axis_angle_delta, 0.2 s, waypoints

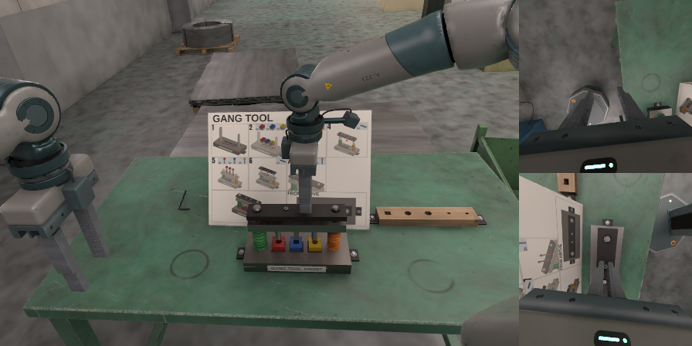R 601 -25 1013, 0 -1 -100, -91 42 0, 9. L 486 379 1087, 0 1 -100, 94 -35 0, 57. Base. Camera 45 193 1485, 82 -18 -54, -26 -96 -7

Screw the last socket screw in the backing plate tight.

right position: 0.0 0.0 0.0; rotation: 0.61 -0.17 -0.77 0.5; gripper: 0.0
left position: 0.0 0.0 0.0
base: 0.0 0.0 0.0
